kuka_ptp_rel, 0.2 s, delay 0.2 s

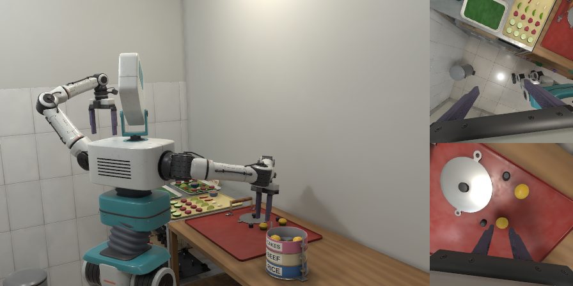R joints 72 48 -74 71 -97 96 33, 509 -363 886, -15 3 -99, -21 -98 0, 42. L joints 13 138 11 96 142 -105 12, 298 395 1285, 0 0 -100, 0 -100 0, 128. Torso joints 392. Base. Camera -1226 -1109 1568, 86 49 -17, 49 -87 -3

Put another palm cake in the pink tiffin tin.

R: PTP_REL {A1 -1.21, A2 -0.47, A3 -0.33, A4 -0.85, A5 -0.43, A6 -1.54, A7 -0.40}
R: GRIP(47.3)
